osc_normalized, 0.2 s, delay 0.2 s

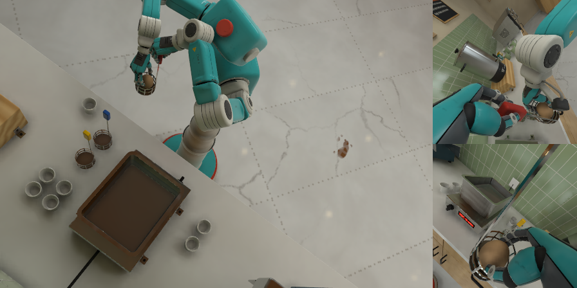R 289 0 263, -23 21 -95, 68 73 0, 32, tips 11 9 82, 16 51 83, 4 51 83, -6 28 37, -14 27 33. L 258 9 411, 4 -1 -100, -97 26 -4, 10, tips 10 -20 82, 13 -39 83, 3 -39 83, -8 -33 80, -19 -34 73. Camera 414 584 1295, -28 -31 -91, -96 18 23

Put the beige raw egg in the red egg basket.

[0.000, 0.000, 0.000, 0.000, 0.000, 0.000, -0.32, -0.001, -0.012, 0.001, 0.001, 0.015, 0.001, 0.002, 0.015, 0.001, 0.000, 0.000, 0.000, 0.000, 0.000, 0.000, 0.000, 0.000, 0.000, 0.000, 0.000, 0.000, 1.00, 0.000, 0.000, 0.000, 0.000, 0.000, 0.000, 0.000, 0.000, 0.000, 0.000, 0.000, 0.000, 0.000, 0.000, 0.000]
